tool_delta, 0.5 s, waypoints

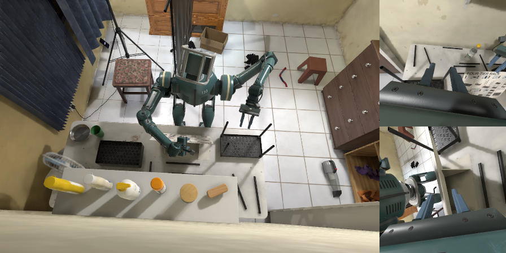R 11 1292 429, 37 81 45, -5 51 -86, 44. L 348 1152 493, -21 58 -79, -97 0 25, 37. Base. Camera 1582, 2 92 39, 100 -2 0

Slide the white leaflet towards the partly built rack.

R500500545500500500492 L500500500
